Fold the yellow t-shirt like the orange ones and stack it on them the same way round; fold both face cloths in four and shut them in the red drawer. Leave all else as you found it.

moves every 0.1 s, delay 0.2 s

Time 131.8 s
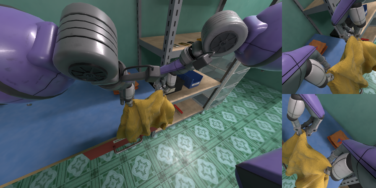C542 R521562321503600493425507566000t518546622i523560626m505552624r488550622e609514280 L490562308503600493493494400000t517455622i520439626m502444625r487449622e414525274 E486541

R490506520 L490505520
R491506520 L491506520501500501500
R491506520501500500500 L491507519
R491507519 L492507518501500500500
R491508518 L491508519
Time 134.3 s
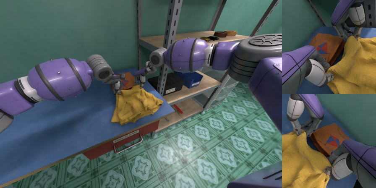C542 R500592368503600494425506566000t518546622i523560626m505552624r488550622e572525307 L469592354502600495493495400000t517455622i520439626m502444625r487449622e416542275 E486541

R497506506501500501500 L498505506
R499503503 L498503503
hold
L500500500
hold
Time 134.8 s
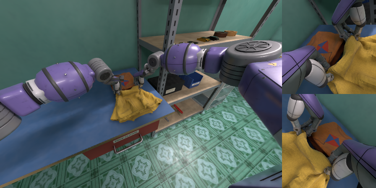C542 R499594370502600495425505566000t518546622i523560626m505552624r488550622e569528308 L468595356502600495493495400000t517455622i520439626m502444625r487449622e417543276 E486541

R500500500
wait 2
R500502500 L500502500
R500504500t503532480i496471486 L500503500t504468481
Rt501523487i497477490m500495497r500503500 L500503500t502477488i500522491m502508496r500497500
Rt499503498i498491496m499503500r500508500 Lt499496498i501510496m502501498r500492500
Rt498488502i500500499m499509502r500508500 Lt498511502i502501499m501495500r500492499
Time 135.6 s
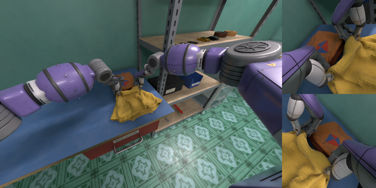C542 R499595370502600495425505566000t517546622i518561626m504552623r488551622e569528308 L468595356502600495493495400000t517455622i519439626m503444625r487448622e417544276 E486541

Rt497486503i503500499m500511502r500509500 Lt498513503i502500500r500492500
Rt497486503i501501499m500509502 Lt498513502i501498500m500496500
Rt499493501m500503501 Lt499506501m500498500
Rt500499500 Lt500501500
Rt500499500i500502501m500501500r500503500 Lt500501500i500497500m500498500r500497500
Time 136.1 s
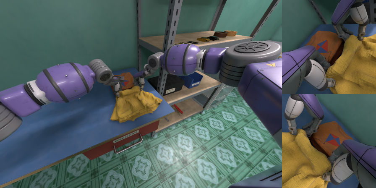C542 R499595370502600495425505566016t515531625i521561625m504563626r488562622e569528308 L468595356502600495494495400016t515469624i521438625m504438625r487438622e417544276 E486541

R500499500i500503501 L500499500
R500497499t500498500m500502500r500503500 L500497499t500502500i500497500m500497500r500497500
R501493498501500500500t500496500i500503500m500504500r500504500 L501493498501500501500t500503500i500497500m500497500r500496500
R501489497502500500500t500498500i500501500m500501500r500501500 L501489497502500501500t500503500r500497500
R502484497502500501500t500496500i500504500m500503500r500503500 L501484496502500501500t500504500i500497500m500497500r500497500
R503481497502500501500t500499500i500502500m500501500r500501500 L501481495502500501500
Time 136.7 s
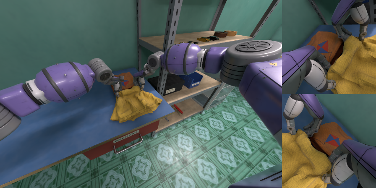C542 R499593370502600496425504566022t515528625i521565626m504566626r488566622e570526307 L468593356502600496493496400022t515472624i521434625m504434625r487433622e417543276 E486541

R503483497502500501500t500498500i500502500m500503500r500503500 L502482494502500501500m500498500r500498500
R504486496r500501500 L501485492502500501500t500502500i500498500m500498500r500498500
R506484495502500501500t500498500i500502500r500502500 L502482487502500501500e491490495
R507481493503500501500 L503478482503500501500t500502500i500498500m500498500r500498500e489486494
R510479490503500502500t500498500m500502500r500502500 L504479476504500502500
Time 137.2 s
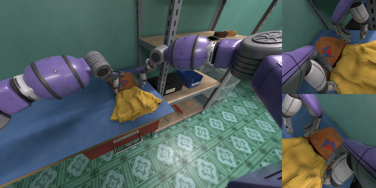C542 R501585368500600500425501566027t515526625i521568626m504569626r488569622e576521305 L469585353500600500494500400029t515475624i521431625m504431625r487430622e413539274 E486541

R512479487503500502500 L504484471504500502500i500499500
R514482485503500501500t501498500i500501500 L505490468503500502500m500499500
R515484483502500501500i500502500r500501500 L505494466503500501500t500501500i500499500r500499500
R517487481502500501500m500501500 L505496463502500501500
R518489480502500501500t500499500r500502500e526500484 L505497462502500502500t500502500i500499500m500499500e489496491
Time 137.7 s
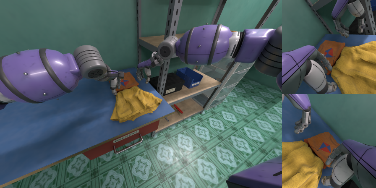C542 R507574362498600506425494566032t515523625i521570626m504571626r488571622e587516299 L471576338497600507494507400033t515477624i521429625m504429625r487429622e406535269 E486541

R518492479t500499500m500501500 L504498463502500502500e491495492
R516494480501500501500 L504499466502500501500e492497493
R512497485 L503500474
R509499490 L502500481500500501500
R504500495500500500500 L501500491
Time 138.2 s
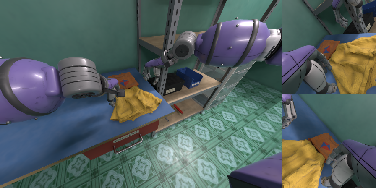C542 R516569351495599509426490566034t515522624i521571626m504572626r488573622e599516291 L473574319495599512494512401035t514479624i522428625m504428625r487428622e401534265 E486541

R501500498 L501500497
hold
hold
hold
R501499500
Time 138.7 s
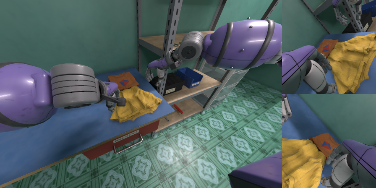C542 R517569350495599509426490566034t515522624i521571626m504572626r488573622e600516289 L473574316494599512493512401036t514479624i522428625m504428625r487428622e401534265 E486541

R505499501501501499500
R510498503501502498500
R515497504501502498500e505495494
R519496505502503498500e507492491
R524495505502505497500e509492489
R529494505502506496500e511494487
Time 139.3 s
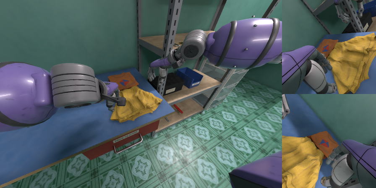C542 R523568351499599512428491568034t515522624i521571626m504572626r488573622e603515287 L474574316494599512493512401036t514479624i522428625m504428625r487428622e401534265 E486541

R533493505503507496500e512495485
R537493504503507496500e513493482
R540494503502508497500e515496480 L500500500
R541494502502508497500e515497479
R542496500502509498500e516502478
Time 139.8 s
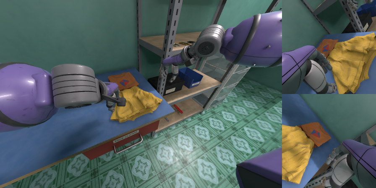C542 R539565354506599515435492576034t515522624i521571626m504572626r488573622e610512278 L473574316494599512493512401036t514479624i522428625m504428625r487428622e401534265 E486541

R540497497501509499500e515503478
R540500495500509499500e515507478
R536502494500508500500e514510479
R532505492500508501500e513513480
R527508491499507502500e512517482
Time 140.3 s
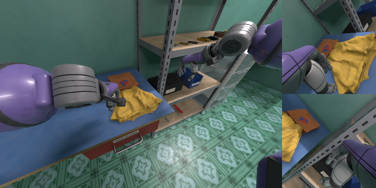C542 R563564352510598516449491586034t515522624i521571626m504572626r488573622e618515266 L473574316494599512493512401036t514479624i522428625m504428625r487428622e401534265 E486541

R520511491498505503500e511521484
R512514491498504504500e508523488
R504515492498502505500e505525492
R496516493498500505500e503526496
R489515494498499505500e501525500 Le500499499
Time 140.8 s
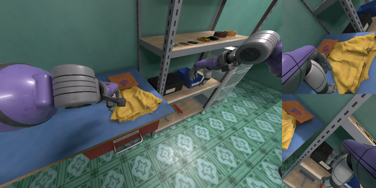C542 R572569348506599513457490590034t515522624i521571626m504572626r488573622e623527258 L473575316494599512493512401036t514479624i522428625m504428625r487428622e401534265 E486541

R482515495498497505500e498525504 Le499499500
R476512496498495505500e496525508
R470510497499494504500e493523513
R467508497499493503500e491519516
R465505498500492503500e490517517
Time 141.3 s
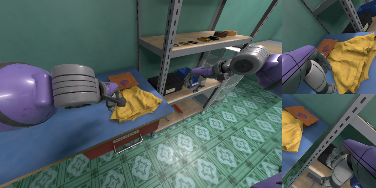C542 R561577345495599510452489587034t515522624i521571626m504572626r488573622e622540261 L473574316494599512493512401036t514479624i522428625m504428625r487428622e401533265 E486541

R465502498500491502500e490514517
R464501497501491501500e488510519
R465498497501491500500e488507519
R468497496501491499500e489504518
R471497496502492499500e489501517
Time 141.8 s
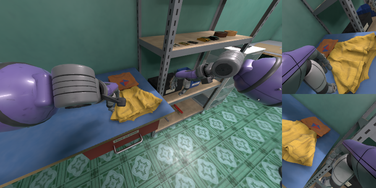C542 R542578343491599509439487579034t515522624i521571626m504572626r488573622e616547271 L473574316494599512493512401036t514479624i522428625m504428625r487428622e401533265 E486541

R473496496502492499500e490500515
R477496496502493498500e490499514
R480497496502494498500e490498513
R484497497502495499500e492498510
R488497498501496499500e494497508
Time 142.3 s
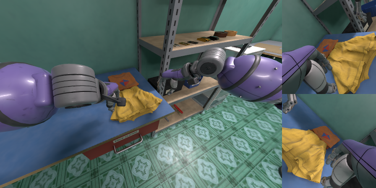C542 R529577341493599511430487570034t515522624i521571626m504572626r488573622e610547279 L473574316494599512493512401036t514479624i522428625m504428625r487428622e401533265 E486541

R491498498501497499500e496497506
R495499499
hold
hold
R500500500
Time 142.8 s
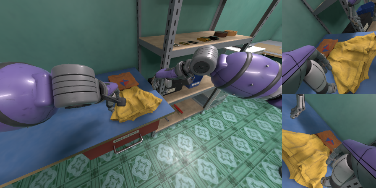C542 R524575341494599513426487566034t515522624i521571626m504572626r488573622e609546282 L474574316494599512493512401036t514479624i522428625m504428625r487428622e401533265 E486541

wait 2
R500502500 L501502499
R501506500 L502506498501500500500t501499500i499501500m500501500r500501500
R502511500 L505511496501499500500t501496500i499502500
R503515500501499500500 L506515495501499500500t500499500i500501500
R503519500 L507520494501499500500t500498500i500501500r500501500
R503521500501499500500r500499500 L507523495501498500500t500493498i500504499m500503499r500502500
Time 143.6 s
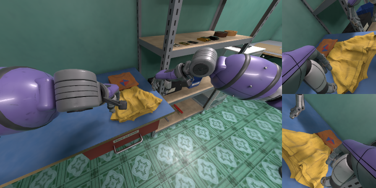C542 R525579341494599513425487565034t515522624i521571626m504572626r488573622e609547281 L475578315494599513494513401032t515476624i521430625m504429625r487429622e403536266 E486541

R503523501502499500500 L506524495501498500500t500499500i500502500m500502500
R502523500 L504524496502498500500t500495500i500503500r500502500
R501522500 L502524498t500504501i500499500
R500519500 L501521499501499501500t500502500i500499500e502511500
R500515500 L500516500t500502500m500501500e502506500
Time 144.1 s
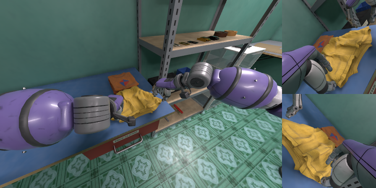C542 R526591341494599515425485564034t515522624i521571626m504572626r488572622e611550278 L478591313494599516497516401026t515472624i521433625m504431625r487431622e405545267 E486541

R500511500 L500512500e501505500
R500509500 L500510500e500505499
R500509500 L500510500
R500508500 L500509500
R500507500 L500508500
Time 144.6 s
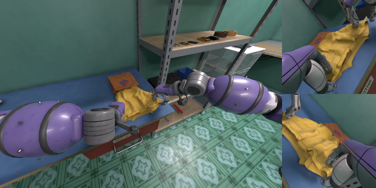C542 R526597341494599515425485564034t515522624i521571626m504572626r488572622e610552278 L478597313493598516498516401028t515475624i521432625m504432625r487431622e406548267 E486541

R500504500501500501500 L500505500
R500502500 L500503500
R500501500500500500500 L500502500
R500501500
hold
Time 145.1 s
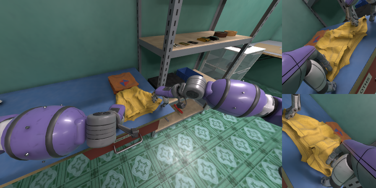C542 R526600341493599516425484564034t515522624i521571626m504572626r488572622e610553277 L478600313493598516498516401028t515475624i521432625m504432625r487431622e406550267 E486541

hold
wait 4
R500499501497500499500 L500501500
R500499501494500497500
R499499501493500496500
R499499501493500497500t500501500i500497500m500499500r500498500
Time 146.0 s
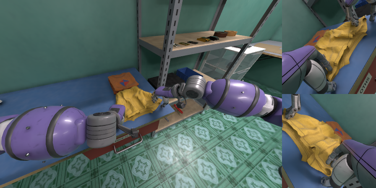C542 R526600341494599513425487564034t515522624i521571626m504572626r488572622e609553279 L478601313493598516498516401028t515474624i521431625m504432625r487431622e406550267 E486541

R499499502493500497500i500499500m500498500r500499500 Lt500500501
R499498502493500497500t500503500i500498500m500497500r500497500 Lt500499500i500502500m500501500r500501500
R498499501t500505499i500496499m500498499r500493500 Lt500496500r500505500
R498500501t500502500i500497500m500497500r500497500 L500502499t501489498i500506499m500504500r500506500
R498500501t500503499i500497499m500498499r500496500 Lt502482495i500510498m500506499
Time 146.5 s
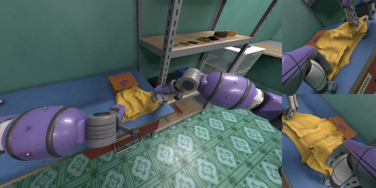C542 R526599341500600500424500565030t515524624i521569626m504570626r488570622e605554283 L478601313493598516498516401027t515474624i521432625m504432625r487432622e406550267 E486541

R499500501t500509498i499494498m500497499r500496500 L500501499t502483494i500510497m501506498r500503500
R499500501t499500500i500499500m500499500r500499500 L499500498t501489496i500507498m501505498r500503500
R499500501t500506499i500496500m500498500r500497500 Lt498512504i500495502m500499501r500499500
R499500501t500497501i500501501m500499501r500501500 L500500499t499510504i500496502r500502500
R499500502t501504499i500497499m500498499r500498500 L500501499t500500501i500501500m500501500r500503500
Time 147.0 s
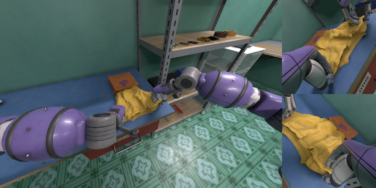C542 R525599342500600500424500565020t515530623i521564625m504567625r488564622e605554284 L478601312493598516498516401000t517455619i521443623m505440623r487439622e406550266 E486541

Rt502519494i499489496m500494498r500497500 L500501498t501486495i500509497m500505498
R499500501t504534485i499481492m501489496 L500500498t499505502i500498501m500499501r501500500
R498500501t504532483i499482492m501490496 Lt499503502i500497501m500499501r500501500
Rt504524486i500483493m500492497r500497500 L500500499t499509503i500496502r500503500
R499500501t504522488m500493498 Lt500499501i500502501m500504500r500505500
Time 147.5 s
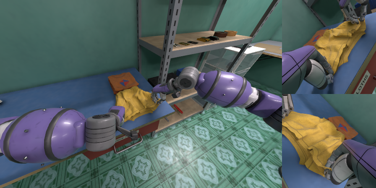C542 R524599342500600500424500565000t515547618i520557623m505558623r488560622e604554284 L478601311493598516498516401008t515462623i521440624m504439625r488441622e406551266 E486541

Ri499482492m500494498r500497500 L500501498r500506500
R499500501t503521488i496481492m501494498r500497500 Lt500498501i500505500m500504500r500506500
Rt504522487i496480491m500493498r500496500 L500501498t500497501i500505500m500504501r500506500
R499500501t505522487i499478491 Lt500497501i500505500m500504501r500505500
R499500501m501492497 L500501499t500496500i500506500m500505500
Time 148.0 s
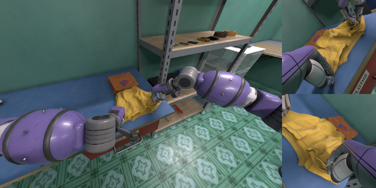C542 R524599343500600500424500565000t515550618i520557624m504555622r488556622e604555285 L478601310493598516498516401003t515461624i521443626m504443625r487449622e406551266 E486541

Rt504523486i496478490m501493497r500498499 L500501499t500494499i500506499m500506499
Rt504524486i496477489r500498500 Li500507498m500506499
Rr500498500 Lt500495500m500505500
Ri498476489m501493497 Lt502485494i499511496m500504498
Rt504524485m501492497r500499500 Lt504469484i497520491m501508495
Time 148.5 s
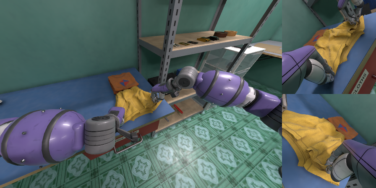C542 R524599343500600500424500565000t516551619i522557625m504553623r488552622e603555285 L478601310493598516498516401000t515458625i522448626m504450626r487453622e406551266 E486541

Ri497475488m501492496r500499500 Lt506455474i495529485m501514492
Rt504525484m500492496
Ri497475488r500499500 Lt507460476
hold
Rm501492496 L500499500t507462477i495524487m501513493
